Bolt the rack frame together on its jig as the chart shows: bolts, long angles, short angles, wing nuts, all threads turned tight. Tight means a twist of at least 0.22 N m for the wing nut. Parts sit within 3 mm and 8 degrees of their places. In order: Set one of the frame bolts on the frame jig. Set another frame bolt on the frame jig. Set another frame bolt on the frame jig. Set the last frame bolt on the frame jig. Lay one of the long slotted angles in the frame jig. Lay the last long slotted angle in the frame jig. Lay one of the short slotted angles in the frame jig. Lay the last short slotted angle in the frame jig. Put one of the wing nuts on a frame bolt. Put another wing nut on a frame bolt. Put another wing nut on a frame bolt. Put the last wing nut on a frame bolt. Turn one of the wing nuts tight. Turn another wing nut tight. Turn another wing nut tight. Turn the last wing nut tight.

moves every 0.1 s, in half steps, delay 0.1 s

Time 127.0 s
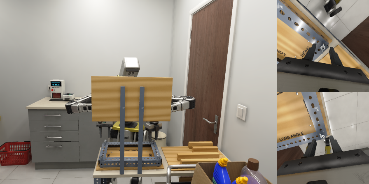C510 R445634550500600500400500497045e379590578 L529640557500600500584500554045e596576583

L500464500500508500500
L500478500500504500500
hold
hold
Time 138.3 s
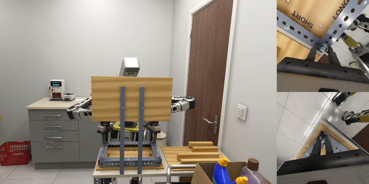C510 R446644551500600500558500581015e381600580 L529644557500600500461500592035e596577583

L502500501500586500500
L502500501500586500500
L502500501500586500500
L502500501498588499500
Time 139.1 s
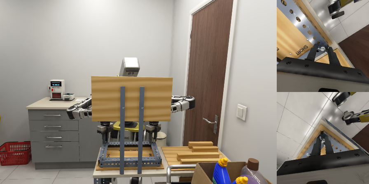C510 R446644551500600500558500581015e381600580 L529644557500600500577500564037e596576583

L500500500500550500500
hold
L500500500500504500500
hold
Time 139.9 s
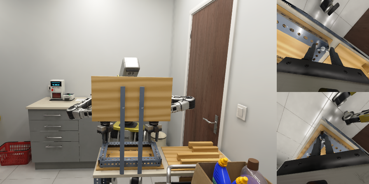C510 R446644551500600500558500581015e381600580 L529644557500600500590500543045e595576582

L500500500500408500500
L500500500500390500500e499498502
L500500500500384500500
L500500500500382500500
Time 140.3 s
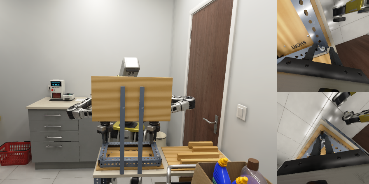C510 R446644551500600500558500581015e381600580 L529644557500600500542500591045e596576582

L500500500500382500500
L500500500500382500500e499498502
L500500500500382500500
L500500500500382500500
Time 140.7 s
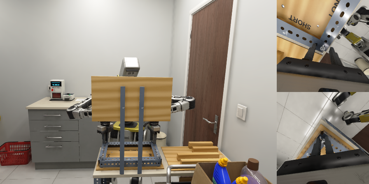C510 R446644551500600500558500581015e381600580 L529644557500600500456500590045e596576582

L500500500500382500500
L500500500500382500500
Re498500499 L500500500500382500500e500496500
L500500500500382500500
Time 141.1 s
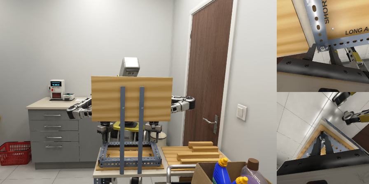C510 R446644551500600500558500581015e381600580 L529644557500600500403500523045e596577583

L500498500500394500460
L500500500500444500460
L500500500500502500463
L500500500500554500500
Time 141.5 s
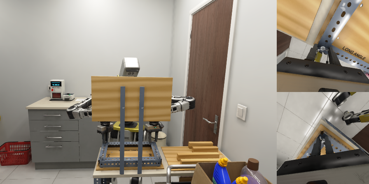C510 R446644551500600500558500581015e381600580 L529644557500600500406500467037e596576583

L500500500500592500500
L500500500500610500500
L500500500500616500500e499494498
L495500496499618502500
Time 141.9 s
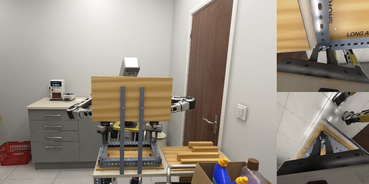C510 R446644550500600500558500581015e381600580 L530644558501600500406500535020e596577583

L499500498500618500500
L500500500499618502500
L499500502500618500500
L500500500500618500500
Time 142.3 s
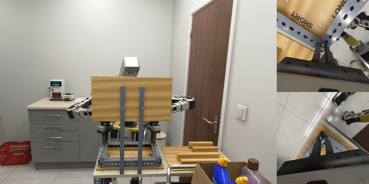C510 R446644550500600500558500581015e381599580 L529644557500600500467500595015e596576583

Re501500498 L499500502500620500500e500494500
L499500502500620500500
L499500502500622500500
L499500502500624500500
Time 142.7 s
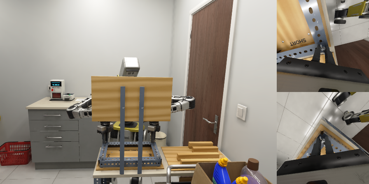C510 R446644550500600500558500581015e381599580 L529644557500600500551500586015e596576582

L499500502500614500500
L500500500500470500500
hold
hold
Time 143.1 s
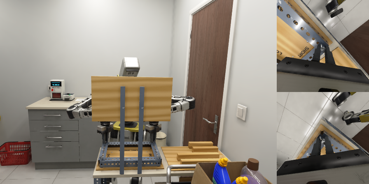C510 R446644551500600500558500581015e381599580 L529644557500600500573500569015e596576583

hold
hold
R500500500500528500500 L502500501500528500500
R500500500500556500500 L502500501500556500500
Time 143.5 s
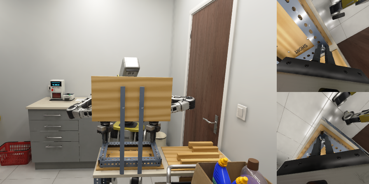C510 R446644551500600500560500580015e381599580 L529644557500600500569500573014e596576582

R500500500500560500500 L500500500500560500500
R500500500500552500500e497486497 L500500500500552500500
R500500500500540500500 L500500500500544500500
R500500500500530500500 L499500502500534500500
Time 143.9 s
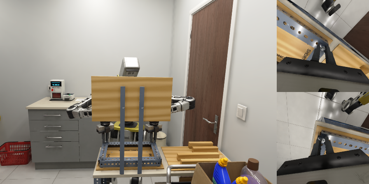C510 R446644551500600500586500551015e381599580 L529644557500600500591500542018e596577583

R500500500500518500500
L499500502500512500500
hold
R500500500500506500500
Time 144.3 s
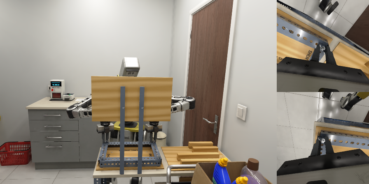C510 R446644551500600500590500544015e380599580 L529644557500600500594500534018e596577583

hold
R500500500500506500517 L499500502500508500513
hold
hold
hold
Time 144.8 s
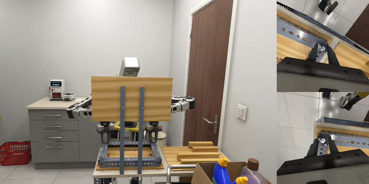C510 R446644551500600500591500542032e380599580 L529644557500600500595500532031e596577583

R500496500 L499496498
R500482500 L501482498
R501464498500496500500 L501466498500498500500
R502446486500484500500e501446484 L500450492500484500500
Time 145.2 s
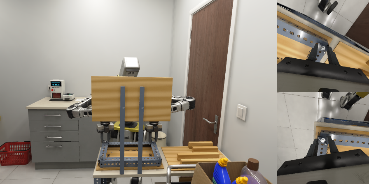C510 R446642550500600500591500541032e380598580 L529642557500600500595500531031e596576583

R502440471500470500513e506434479 L501442482500468500513
R502458455500452500500 L502460471500452500500e494482492
R504484443500440500500 L504482466501440498500
R506498437500434500500 L503494461500434500500
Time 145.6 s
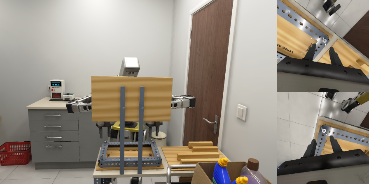C510 R446631545500600500580500560045e382588576 L529632554500600499586501551044e596574583

R506500437500432500500 L503500461500434500500
R503500438500432500500 L503500461500434500500
R503500438500432500500 L505500462500434500500
R504500437500432500500 L504500464499436502500
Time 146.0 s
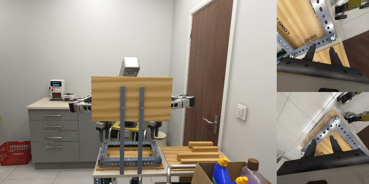C510 R447631531500600500541500591045e389585572 L530631545501600500551500586044e594572579

R506500437498432499500 L502500463499436502500
R505500439498432499500 L503500461500434500500e487490482
R503500438500432500500 L503500461500434500500
R504500437500432500500 L505500462500434500500
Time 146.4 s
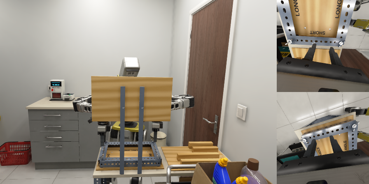C510 R448631517500600500491500600045e397582568 L531631537500600500504500600044e591572576

R506500437500434500500 L504500464500434500500
R504500443498438499500 L502500463500434500500
R504504449498444499500 L503500461500434500500
R502512463499458502500 L503500461500434500500
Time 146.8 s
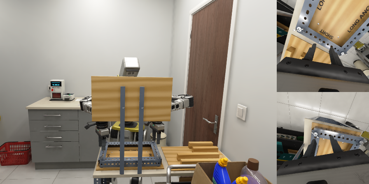C510 R449631504500600500445500584045e411580565 L531631529500600500455500589044e589571572

R500518477499474502500 L504500464498436499500e486492484
R499514489 L504500464498436499500e484488483
L503500461500434500500e486496484
L503500461500434500500e483500480
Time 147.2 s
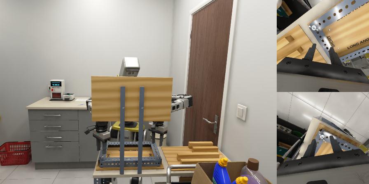C510 R449634498500600500429500570045e421580565 L532631520500600500418500557044e586570568

L502500463500434500500e484496483
L502500463500434500500
L504500464500436500500
L504504466500442500500
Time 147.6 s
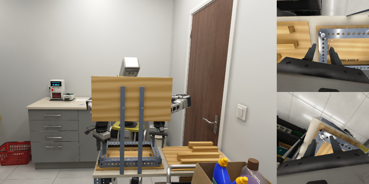C510 R449634498499600500429500570045e421580565 L533631512500600500401500510044e582569564

L502506470498448499500
L502512478498462499500
L502516486500476500500
L500512494500488500500
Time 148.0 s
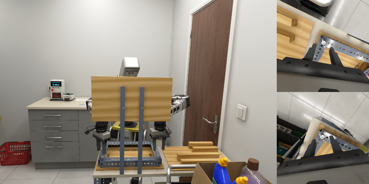C510 R449634498500600500429500570045e421580565 L533632506500600500404500472044e579570561

hold
hold
hold
R491502508498498499500 L513504506498498501500
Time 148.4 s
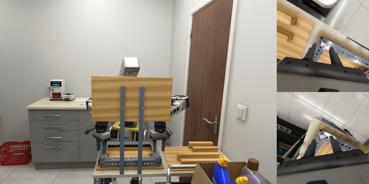C510 R449634498499600500429500570045e421580565 L533634505500600500406500467044e579570561

R480506519498498501500 L528508512495494505500
R466512532495498503500 L542512520491490508500
R462518537495496505500 L549518524489488509500
R471526527 L536526519492492506500
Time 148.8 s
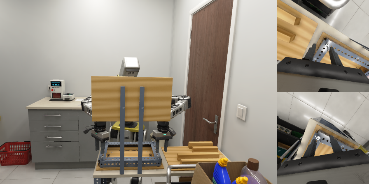C510 R445635502499600497428501569045e409581566 L539635507497600496407496463044e584572566

R492528514 L517528505
R518520516500500500500 L507520477499500502500
R539506517 L502508455
R545500502 L483500458
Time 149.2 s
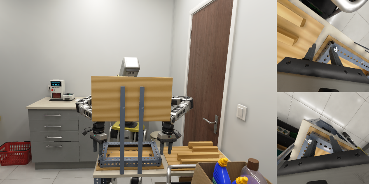C510 R443640507497600496427501569045e402584567 L544641508494599492409491460044e588574571

R537500479 L465500476e470490466
R518500457 L454498499498500499500
R496498447 L455498525
R471498454 L470500548
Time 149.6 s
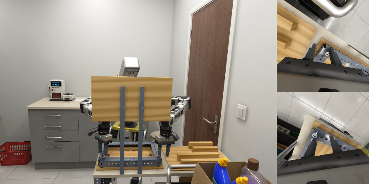C510 R450640504497600496427500569044e411584566 L538641503494600492409491460044e583573565

R450498471 L490498557
R449500498 L513498549
R460500522 L535500529
R484502543 L546502499
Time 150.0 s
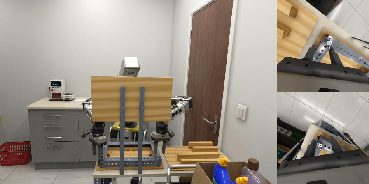C510 R442640498497600496427501568046e413583565 L536640512494599491409491460045e587573570

R505502554 L547502474
R532502547 L532500455
R550500529 L510500445
R551500504 L485500452
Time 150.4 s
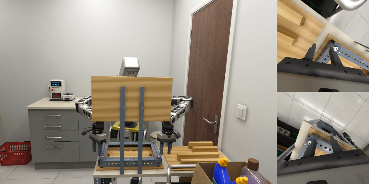C510 R442640507497600495428501569045e401584568 L544641508494599492409491461044e588574571

R540500478 L464500473
R518500457 L454498499
R496498447 L455498525
R470498454 L470500546
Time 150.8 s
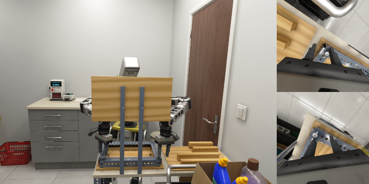C510 R450641504497600496427500569045e411584566 L538641503494600492409491460044e583574565

R450500471 L488500557e523492527
R449500498 L513500549
R460500522 L535500529
R482500541 L546502501
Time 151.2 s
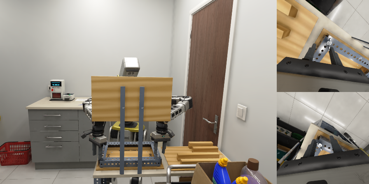C510 R442640498497600496427501568046e413583565 L536641512494599491409491460045e587573570

R505502554 L546500476
R532502547 L532500455
R549500531 L510500445
R553500505 L485500452
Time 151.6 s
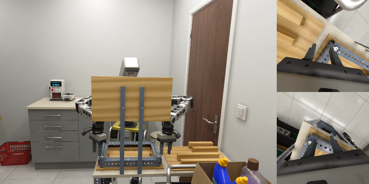C510 R442640507497600495427501569045e401584567 L544641508494599492409491461044e588573571

R540500478 L465500471
R518500459 L454500499
R496498449 L455500525
R470498454 L470500548
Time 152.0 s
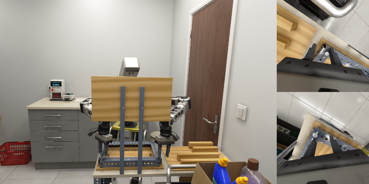C510 R450641504497600496427500569045e411584566 L539641502494600492409491460044e583573565

R451500469 L488500557
R447500495 L513500549
R459500521 L535500529
R482502541 L546500501
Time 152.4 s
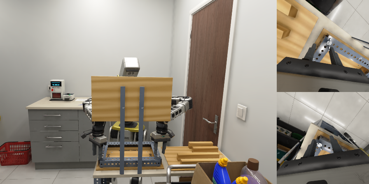C510 R442640498497600496427501568046e413583565 L536641512494599491409491460045e587573570

R506502552 L545500475
R532502547 L532500455
R549500531 L510500445e474490468
R552500507 L485500452
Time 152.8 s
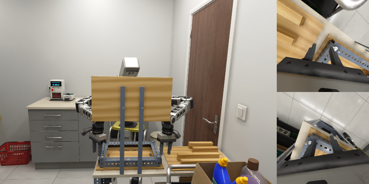C510 R442641507497600495427501569045e401584567 L544641508494599492409491461044e588574571

R541500481 L465500471
R518500459 L454500499
R496500447 L455500525
R470498452 L468500545
